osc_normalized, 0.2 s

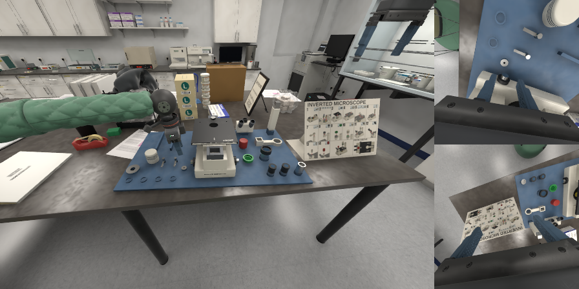R 677 -527 1378, 0 0 -100, 0 100 0, 110. L 643 145 1027, 4 -11 -99, 98 18 2, 44. Base. Head -1 36. Camera 148 -3 1416, 80 -2 -60, -3 -100 0

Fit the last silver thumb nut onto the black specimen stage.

[0.004, 0.000, -0.002, 0.000, 0.000, 0.000, -1.00, -0.043, 0.019, -0.226, -0.017, 0.010, 0.124, 0.21, 0.000, 0.000, 0.000, 0.000, 0.000]
